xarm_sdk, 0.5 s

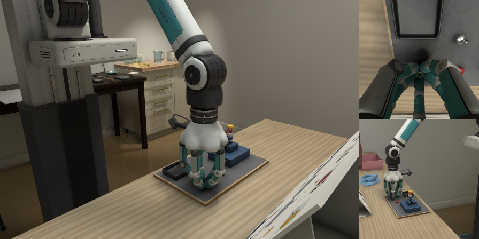R 669 -58 29, 0 0 -100, 87 50 0, 14, tips 0 -14 147, 15 -5 146, 10 13 147, -9 13 146, -13 -4 148. Camera 976 -510 368, -60 73 -33, 77 64 -2
arm.set_servo_cartesian([669.4, -58.0, 28.5, -180.0, 0.1, 119.8])
arm.set_gripper_position(76)
arm.move_thumb(0.0, -13.9, 146.9)
arm.move_index(14.9, -4.8, 146.3)
arm.move_middle(9.5, 12.7, 147.0)
arm.move_ring(-8.7, 12.6, 146.5)
arm.move_little(-13.0, -3.9, 147.6)

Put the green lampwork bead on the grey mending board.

arm.set_servo_cartesian([669.7, -58.0, 24.6, -180.0, 0.2, 119.8])
arm.set_gripper_position(1)
arm.move_thumb(0.0, -11.0, 145.9)
arm.move_index(11.9, -3.8, 145.3)
arm.move_middle(5.5, 8.7, 145.0)
arm.move_ring(-6.7, 9.6, 145.5)
arm.move_little(-6.9, -3.0, 144.6)
